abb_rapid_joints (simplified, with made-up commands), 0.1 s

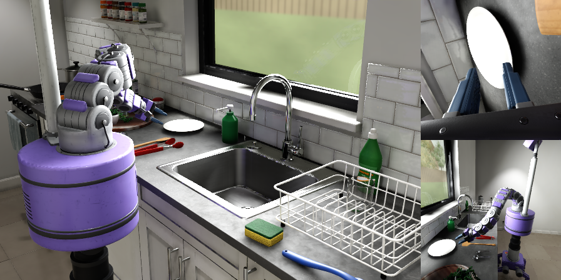R joints -30 26 -26 12 -65 17 30, 522 575 995, 83 12 -55, -54 -9 -84, 34. Torso joints 228. Base. Camera -285 -1357 1613, 45 83 -33, 87 -49 -2
MoveAbsJ [-30.2,26.2,-26.4,12.4,-65.0,17.2,29.6], v10, fine, tool0;
g_MoveTo 34.0;
Set_torso [227.8];
Set_base [0.0,0.0,0.0];

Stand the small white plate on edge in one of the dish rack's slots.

MoveAbsJ [-30.2,28.3,-25.3,11.3,-72.5,17.9,31.4], v200, fine, tool0;
Set_base [0.1,-0.1,0.0];
